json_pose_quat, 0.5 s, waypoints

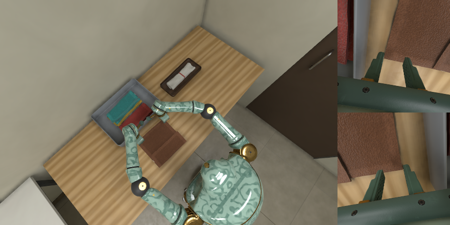R 681 -78 57, -6 2 -100, 100 -4 -6, 37. L 693 132 63, -7 0 -100, -100 -1 7, 38. Base. Camera 393 121 1180, 24 -22 -94, -72 -69 -2
{"right": {"position": [0.681, -0.078, 0.057], "rotation": [0.027, -0.722, -0.691, 0.015], "gripper": 0.037}, "left": {"position": [0.693, 0.132, 0.063], "rotation": [0.025, 0.712, -0.701, -0.022], "gripper": 0.038}, "base": [0.000, 0.000, 0.000]}

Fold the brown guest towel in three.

{"right": {"position": [0.683, -0.077, 0.048], "rotation": [0.025, -0.722, -0.692, 0.011]}, "left": {"position": [0.695, 0.132, 0.053], "rotation": [0.023, 0.711, -0.702, -0.019]}}
